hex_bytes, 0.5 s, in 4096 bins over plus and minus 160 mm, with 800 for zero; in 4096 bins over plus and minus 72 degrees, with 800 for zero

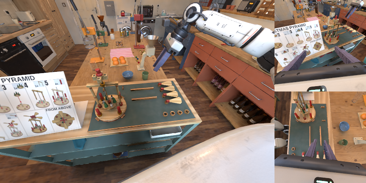R 107 287 466, -42 91 2, 5 0 100, 31. L -406 235 19, 25 56 79, 97 -12 -22, 128. Base. Head -21 47. Camera 496, 0 73 69, 100 0 0

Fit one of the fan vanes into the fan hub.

2E2A6AA25875802713C1B800800800800800800000800800800800800
